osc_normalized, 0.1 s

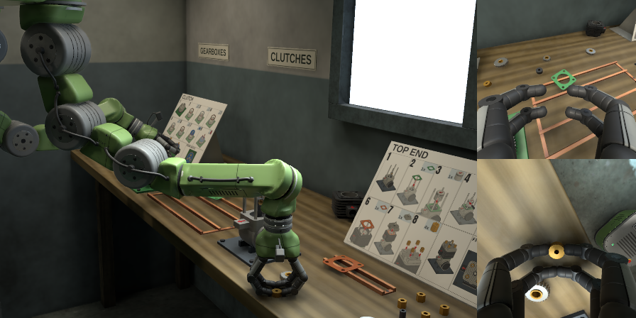R 313 -642 -3, 0 -1 -100, -68 73 -1, 16, tips 19 -15 130, 18 17 130, -18 6 129, -18 -5 130. L 616 27 141, 62 -52 -59, -64 -77 0, 28, tips 19 22 131, 18 -22 130, -18 -22 131, -18 21 130. Base. Camera -532 -1293 548, 72 65 -23, 67 -74 1

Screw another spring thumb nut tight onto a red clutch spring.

[0.001, -0.001, 0.043, 0.000, 0.000, 0.000, 0.98, 0.000, 0.000, 0.000, 0.000, 0.000, 0.000, 0.000, 0.000, 0.000, 0.000, 0.000, 0.000, 0.000, 0.000, 0.000, 0.000, 0.000, 0.000, 0.56, 0.000, 0.000, 0.000, 0.000, 0.000, 0.000, 0.000, 0.000, 0.000, 0.000, 0.000, 0.000, 0.000, 0.000, 0.000]
